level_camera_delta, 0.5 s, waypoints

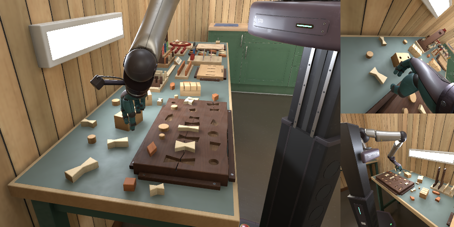R -125 353 667, 0 100 0, -35 0 94, 30, tips 15 24 124, 24 68 125, 6 69 125, -10 40 66, -21 39 59. Base. Camera 429, 0 43 90, 100 1 0

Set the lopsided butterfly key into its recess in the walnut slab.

R447516486500516500499t500500500i500501500m500500501r500500501l500500500
